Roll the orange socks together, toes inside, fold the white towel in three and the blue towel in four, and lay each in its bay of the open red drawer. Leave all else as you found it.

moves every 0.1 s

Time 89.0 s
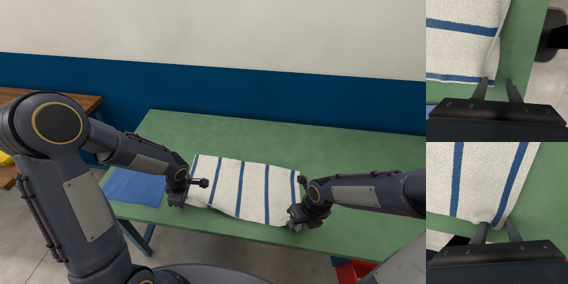C546 R574666310500600501598500518040e583541268 L472666329501600500484500401040e437544298

R503479497 L496479499
R506462495 L492462498500499500500
R511460496500501500500 L488460501500494500500
R515468500499503500500 L486468505500487500500
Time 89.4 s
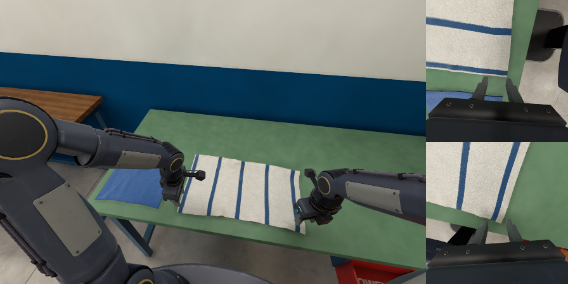C545 R577654309500600501598500518040e584538255 L469654329501600501488501401040e432540287

R518476505499505500500 L485476511500480500500
R520481506500506500500 L483481512500476500500
R521483506500507500500 L481483513500475500500
R522484506500507500500 L481484513500475500500
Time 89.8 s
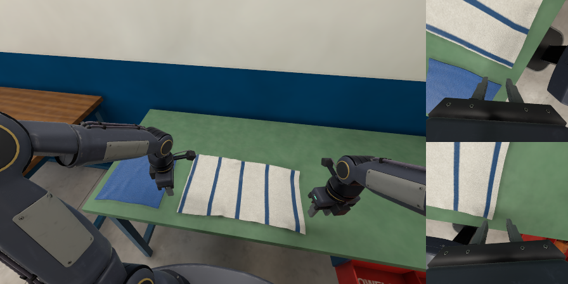C546 R585645311500600500600500509040e584537250 L462645334501600501521501402040e429538280

R522484507500506500500 L482485513499475501500
R521485506500506499500 L483485513499476500500
R512491503 L489491508500485500500
hold
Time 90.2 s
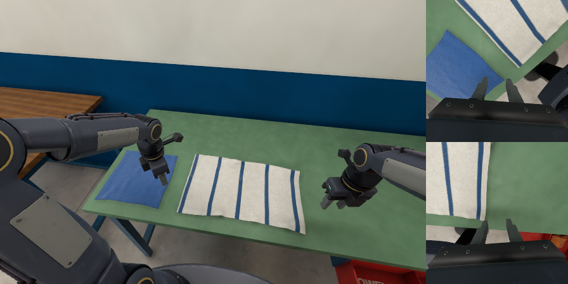C546 R593639314500600500600500501040e584537249 L455639339501600500550500413040e429538279

R500499499 L499499499
hold
R499500499 L504500500501500500500
R497503498500501500500 L523503503502496499500
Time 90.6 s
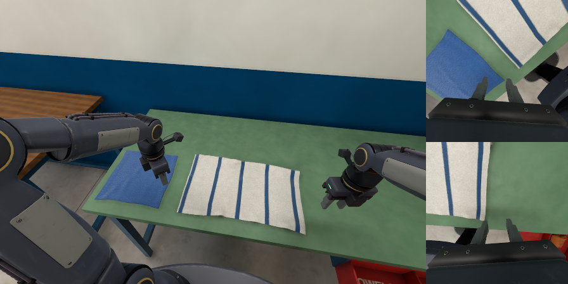C546 R593639314500600500600500501040e584537249 L456639340500600501552501415040e429538279

R496506497500502500500 L543505506504493497500
R495507497500503500500 L553506508505492496500
R495506497500503500500 L554506508506492496500
R494506497500503500500 L553506508506491496500
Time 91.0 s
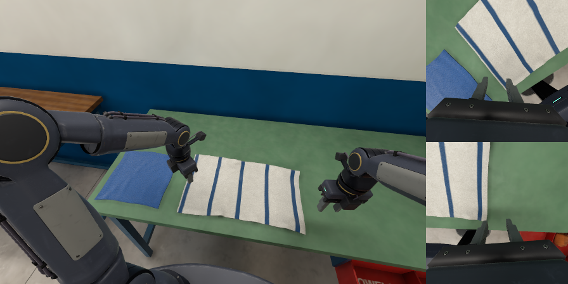C546 R591642313500600500600500497040e584537250 L479642344505599509562504422040e435539287

R494506496 L553506508505491496500
R494506496500502500500 L554506508505492496500
R495506496500503500500 L554506508505492496500
R495506496500503500500 L553506508506491495500
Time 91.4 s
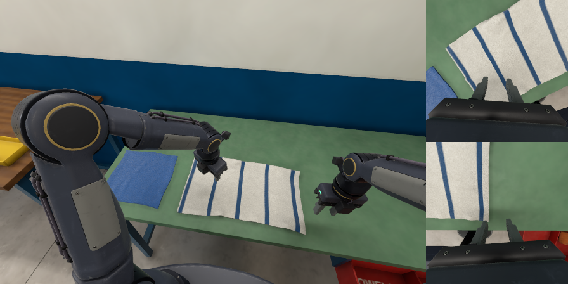C546 R588645311500600500600500493040e584537250 L503645348509598517572506431040e448541296

R494507497501503501500 L552506508506491495500
R494507497500503501500 L551505508505492496500
R494506496500503500500 L553506508505491496500
R494506497500502500500 L551506508506491496500
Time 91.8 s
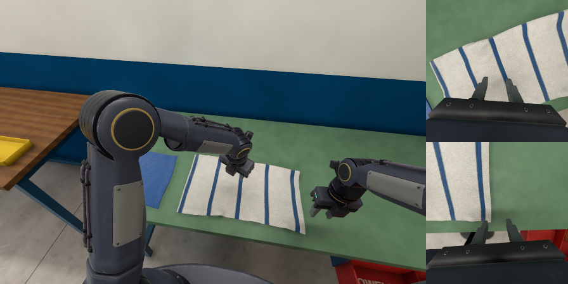C546 R586648310500600500599500488040e584537251 L526648352511596526581506442040e465544300

R494506496500502500500 L552505508506492496500
R494506496500503500500 L552505509505492496500
R494506497 L552506509505491496500
R494506497500502500500 L551506508506491496500
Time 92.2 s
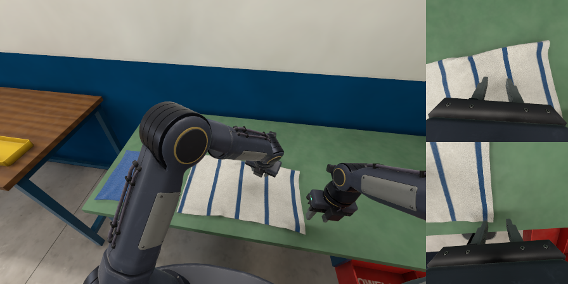C546 R584651309500600500599500485040e584537253 L549651356512593534588506453040e485551301

R494506496500503500497 L551505508506492496500
R494506496500503500500 L552505509506492496500
R493507497500503500500 L552505509506492495500
R493506497500503500500 L551505509505491495500
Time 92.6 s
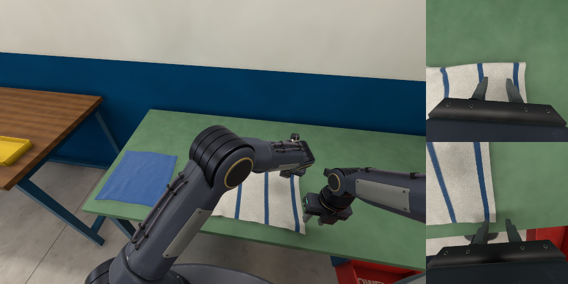C546 R581655308499600500598500481037e583538255 L572654360513589544594503465040e504562298

R494506497 L550505508505491496500
R494506497500502500500 L550505509506492496500
R494506496500503500500 L548505509506492496500
L529503505
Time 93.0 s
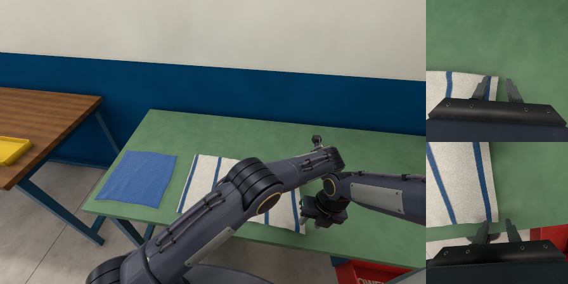C546 R579657307499600500597501477037e583538257 L593656363511585551597501477040e520581296

R498500499 L508500501
hold
R498499499
hold
hold
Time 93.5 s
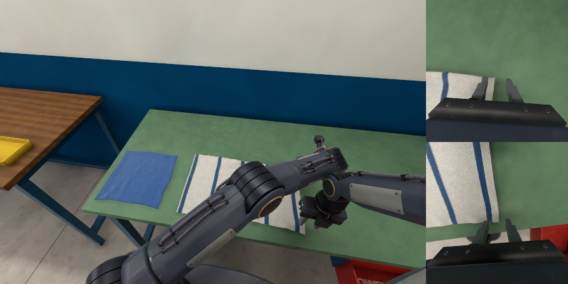C546 R579657307499600500597501477037e583538257 L594656364512585552597500477040e521584296

hold
hold
R498500500 L497499500
hold
L498499500
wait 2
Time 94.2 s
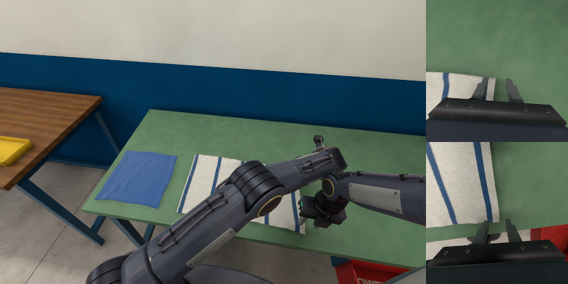C546 R579658307499600500597501477037e583538257 L593656364512585552597500477040e521584296

Le498502504
hold
Le496502508
R499501499 L499501498
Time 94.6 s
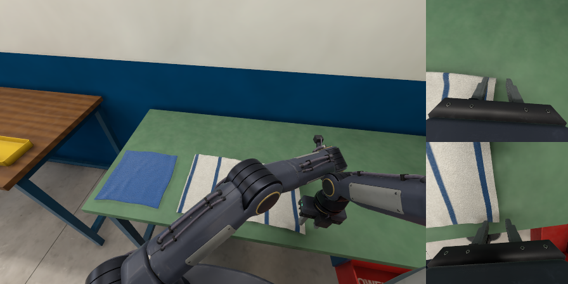C546 R579657307499600500597501477037e583538257 L593656364512585552597501477040e520584298

R500509499 L495510496
R500517499 L493517493500499499500
R500520499500500499500 L492520492e499499501
R500518499 L493518493e498501504
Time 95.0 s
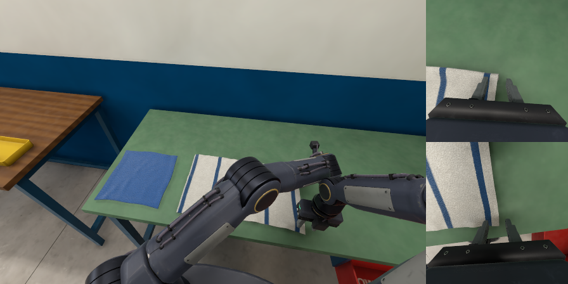C546 R579664307500600500597500477037e583540264 L591663362512585552598500478040e519583298

R500514499 L495514495
R500509499 L498508497
L499503499
R498500499501500500488 L498501499500500500485
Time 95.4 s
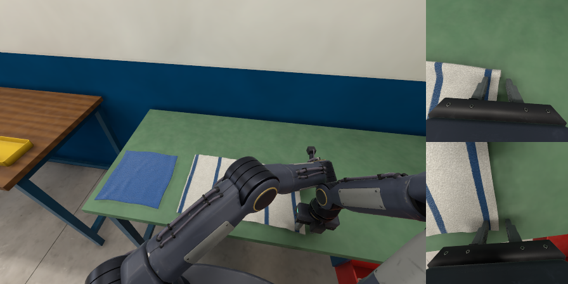C546 R579668307500600500597500477037e583542268 L590667361512585552598500478040e519584299

R496500500 L496502499
R494500500500500500476 L494501500500500500473e496499505
R493500501 L492501501
R493500501500500499490 L493501500499500500490
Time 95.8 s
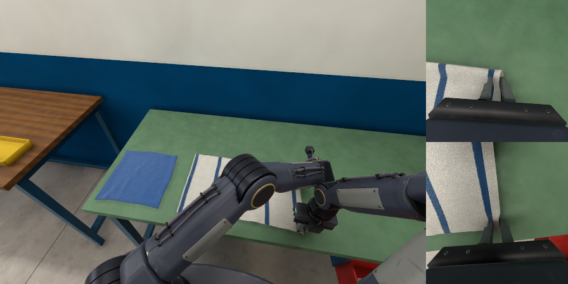C546 R578668307500600500597501477016e583541268 L589667361512584552598500478019e518582300

R493500500500500499493 L493501500499500500493
R493500500500500500493 L493502500500500500493e495498506
L495501500500500500492e496500506
L497501500499500500492e499501502
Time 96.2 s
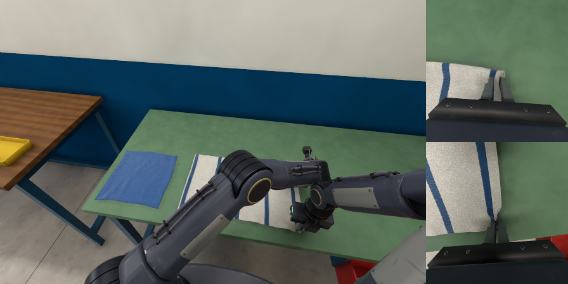C546 R575668308500600501597500477005e582541269 L587667361512584552598500478016e516581302

L498502499499500500492e501502500
R496495500 L496496499500500500495e498497501
R488477501 L488477501
R479461503 L479460503
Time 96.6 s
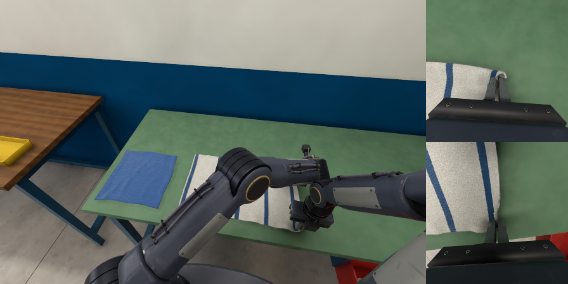C546 R574666308500600500597500477004e581540265 L585665361512585552598500478006e514578301

R472455504 L472454503
R467460505 L467459504e467467505
R462466507 L461465507e461470509
R458473507 L457472508e459474510
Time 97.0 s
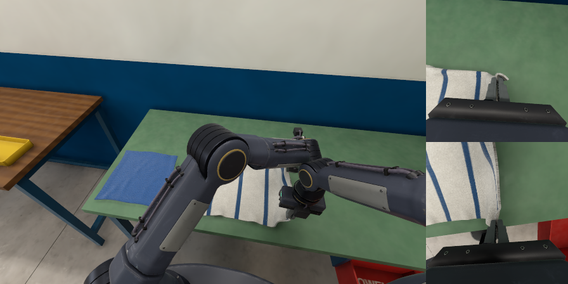C546 R562649310500600501597500477004e578536255 L573647364512584552598499478004e500562303

R456478508 L455478508e458477510
R455485508 L454485507e457483512
R456496507 L456496507e461490512
R462503506 L462503507e469494509
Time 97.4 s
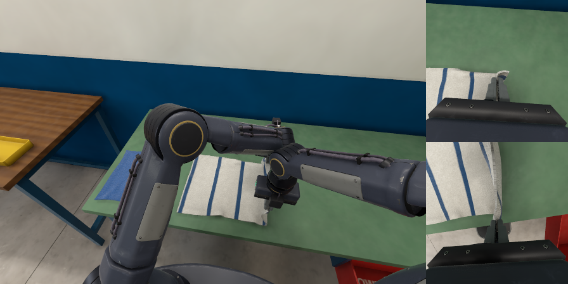C546 R542641314500600500597500477004e573535259 L552640367512585552598500478004e481554307

R478503504 L477503503
hold
R500499499
hold
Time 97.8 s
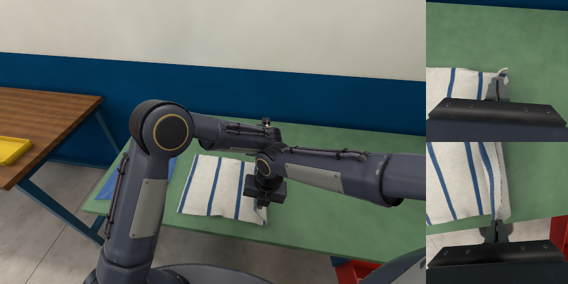C546 R536642315500600500597500477004e570536263 L546640368512585552598500478004e477553308

R499500499
hold
L500499500
hold
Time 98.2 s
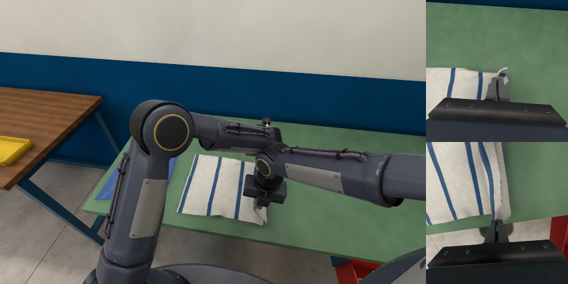C546 R536642315500600500597500477004e570536263 L546640368512585552598500478004e477553308

L500499499
hold
hold
R482510503500499500500 L482510503e489501506
R464521506 L464521507e477502511
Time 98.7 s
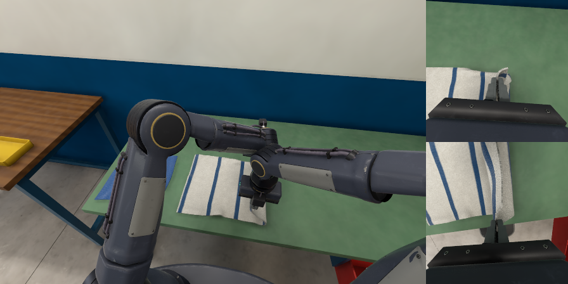C546 R531645316500600500597500478004e568536266 L541644370512585552598500478004e475553309

R457528508 L455528509e473504514
R461529506 L459529506e475507514
R470527504 L470527503e485508511
R477525503 L477526502
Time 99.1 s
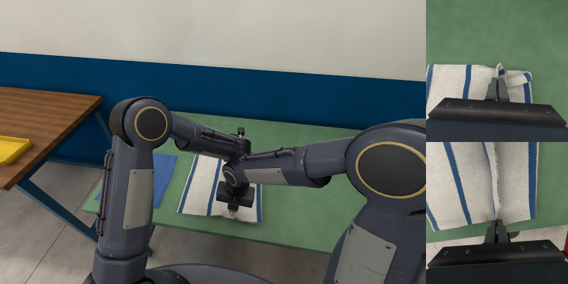C546 R516657319501600500597500478004e555541279 L526656372512585552598499478004e466555314

R482525503 L481526502
R484524502500500500532 L483525502499500501533
R490514501 L490514501
L496503500500500500500
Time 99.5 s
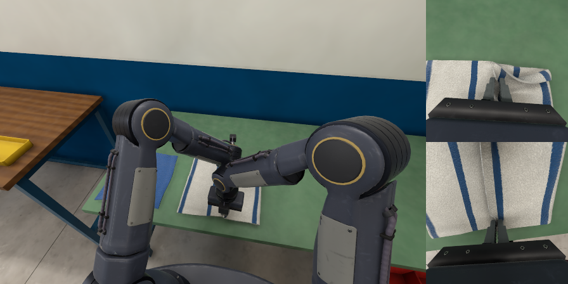C546 R511665320501600500597499478010e547546286 L521664373512585551598500478018e466558317

hold
hold
hold
R499496500 L499496499
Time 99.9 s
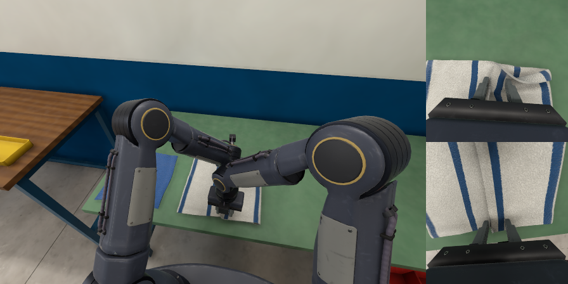C546 R511665320500600500597500478036e547546286 L520664373512585551598500478037e466558317

R493481501 L494481501e480496499
R485466501 L486466503e464493497
R474471502500499500500 L474471507494499501500e461496499
R466484503500497500500 L466485511488499503500e464505504
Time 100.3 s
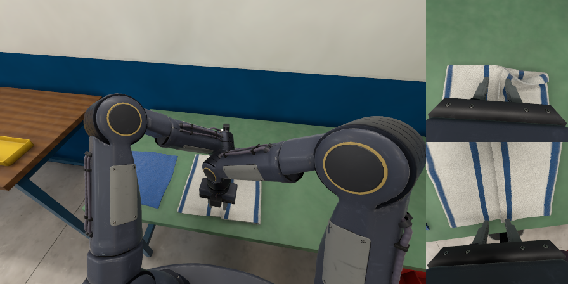C546 R502654321500600500598500479036e547543283 L512653376510588546598500479037e453556316

R458496505500496500500 L459498515484499504500
R454503505500496500500 L456505516481499504500
R452506504500496500500 L454508517481499503500
R452506504500496501500 L454507517481499504500
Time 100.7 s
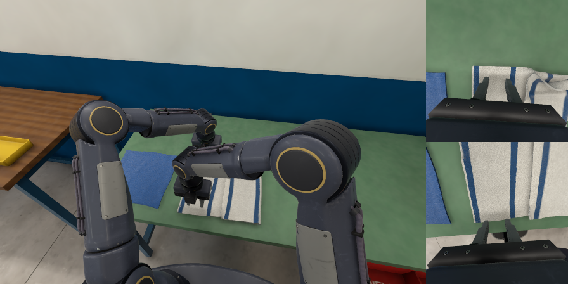C546 R482655323501600500599499485036e535548287 L492655383505598520598499481037e441563320

R452505504500496501500 L454507516481499504500
R457505504500497500500 L459506514483500504500
R472503502500498500500 L472504509489500503500
R491500500
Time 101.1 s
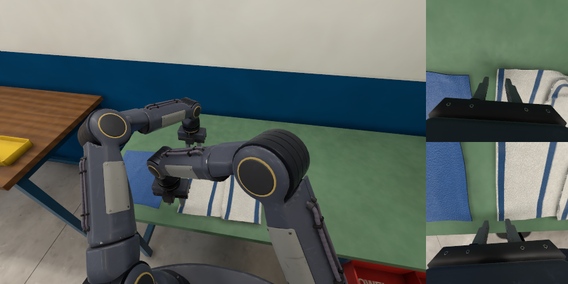C546 R467657325501600499599499489036e523556289 L478658388501600499598499481037e438573326

hold
hold
hold
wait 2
R502500499
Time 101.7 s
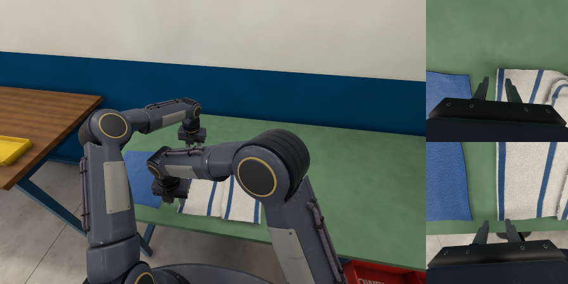C546 R467657325500600499599500489036e523556290 L478658388500600500598500481037e437573326

R503500499 L501498499
hold
hold
R501499499 L501499499
hold
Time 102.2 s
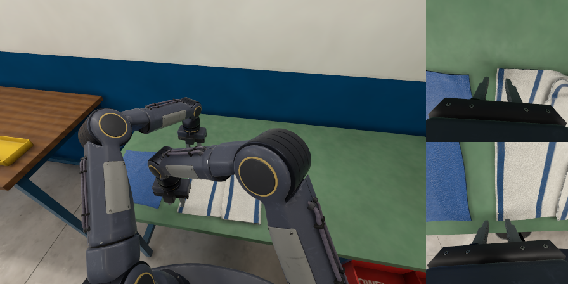C546 R468657325500600499599500489036e523555290 L478657388500600500598500481037e437573326

R510499498502500500500 L510499495500500500504e501502502
R529498496504500500500 L528498487501499500500e509498501
R545496494506501500500 L542497481503499500506e517494500
R551496493507502499500 L548496479503500500500
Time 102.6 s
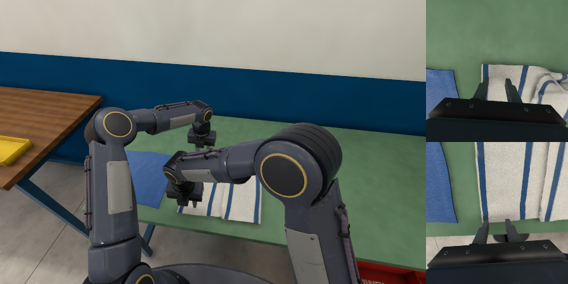C546 R481657323501600506599500488036e529550286 L491657383500600502598500482037e441571326

R550496493507501499500 L547496478503500499508
R549497494506501499500e528483485 L546497478502499499500
R549497494506502499500e528485484 L546497479502499499511
R549497493506501499500 L546498479502499500500
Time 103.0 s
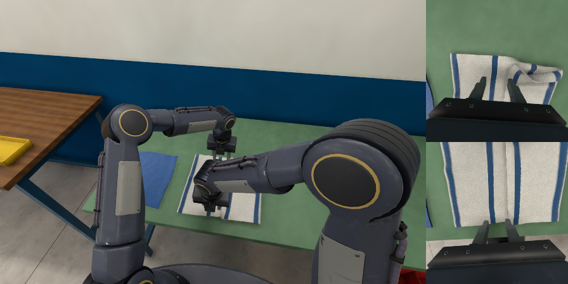C546 R503656321502599516599500486036e541541278 L511656374501600506599500483048e451569326

R549497493506501499500 L546497479503500500500
R548497494506502499500 L546497480503500499500
R544501495506502498500 L541501481502499499503
R533508496505501498500 L531508485502499500500
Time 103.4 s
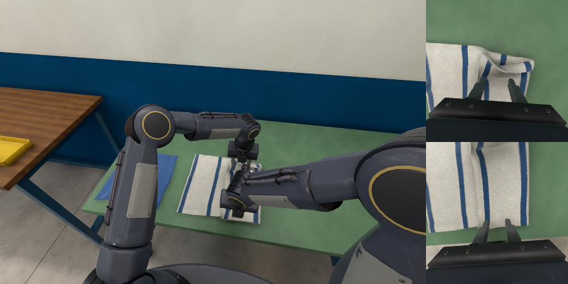C546 R520655319503597524599501484036e551536270 L528656367501600509599500484051e464568325

R518517497503500499500 L517516492e514510504
R508524498 L507523496
R502525499 L502523499
R500517499 L500514500
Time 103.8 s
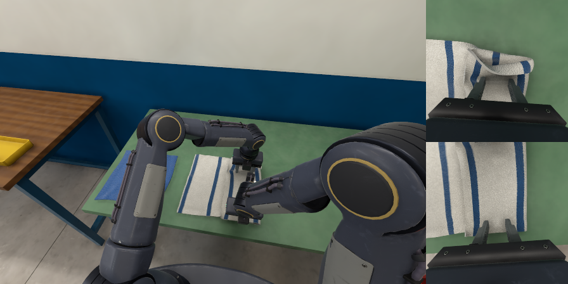C546 R525666319504597526599500484036e544539273 L533665365501599510599501484051e470572327

R500509498 L500506505
L502501514
R500501499 L503499521
L504500523
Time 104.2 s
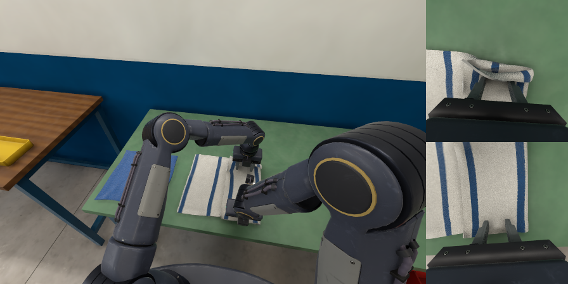C546 R525667319504596526599500484036e542540275 L534666372501599510599500484051e471576329

L504499524
L504499524
L504500525
L504500525
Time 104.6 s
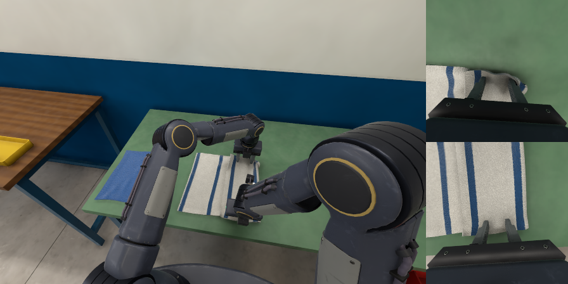C546 R526667319504596526599500484036e542540275 L536666382501600509599500484051e475583331

R498491499 L501491521
R493471499 L496471515
R484462501499500500500 L486462507501500500497e487486498
R472473502497500501500 L472472502500500500500
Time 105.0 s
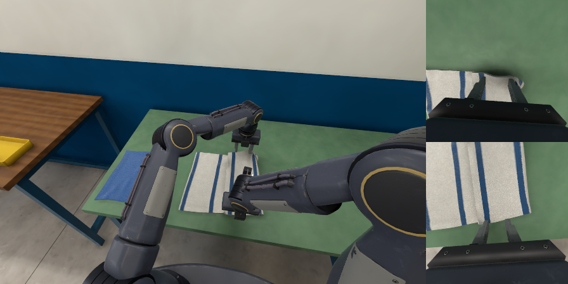C546 R520656319504597525599500484036e549537270 L532655388501599510599500484051e475583331

R459487505494499501500 L458487502498500500495
R452498505493499501500 L452499501497501500500
R448502505493499501500 L447503500497501500500
R446503505493498501500 L445504499497501501500
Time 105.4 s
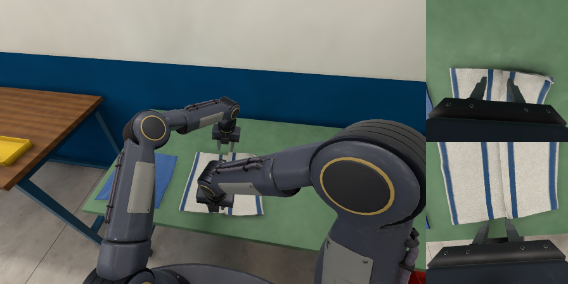C546 R500655321502599515599500486036e543540276 L510655388501600506599500483046e459576330

R447503506493498501500 L446504499497501501495
R449504505493499502500 L448504499497500501500e465498497
R447504505493499502500 L447504499497500501500
R447503505493498501500 L447504499497501501500
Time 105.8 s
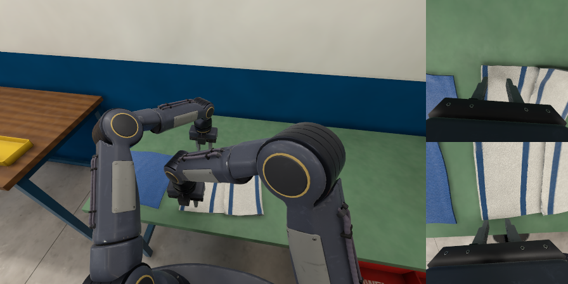C546 R477657324501600504599500488036e530549286 L488657388500600502598500482041e443574328

R459502504495498501500 L458503499497501500500
R479502502 L478501499
R496500500499500501500 L496500498500500501497
L502498499500500501500
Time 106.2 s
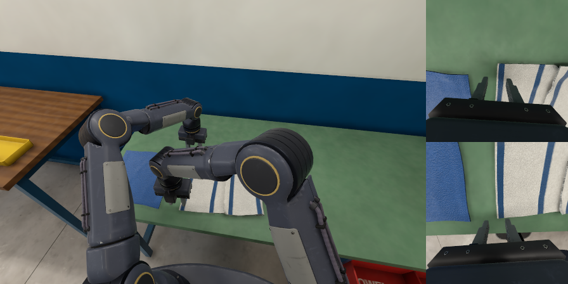C546 R469657325500600500599500489036e524555290 L479658388500600500598500482041e437573327

hold
hold
hold
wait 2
R502508502 L502508501504498499500
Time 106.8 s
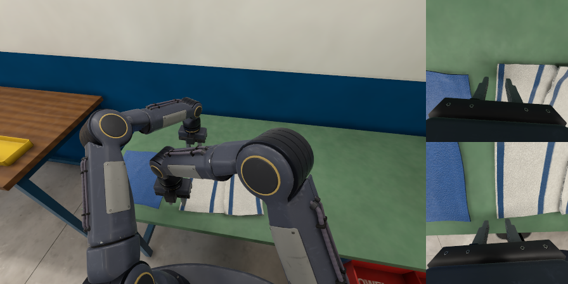C546 R469657325500600500599500489036e524555290 L479657388500600500598500482038e437573327

R503517504501499500500 L503516504508495499500
R503521505501498500500 L502519506510494499500
R503520504e499512512 L502518506509495499500
R502515502e499510510 L501514503506497499500
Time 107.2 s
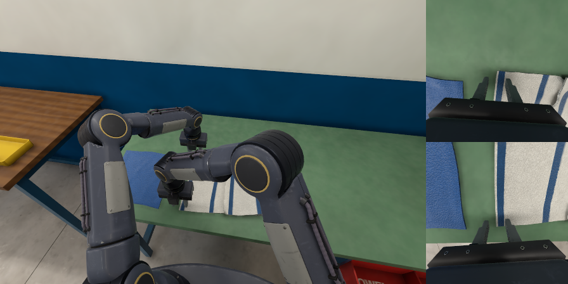C546 R470666327500600501600500491036e522559294 L480665391501599512599500489038e437573327

R501510500 L501510501
R501504499 L501504499
R502501499500500500489 L501501499500500500488
R504501499 L503501499
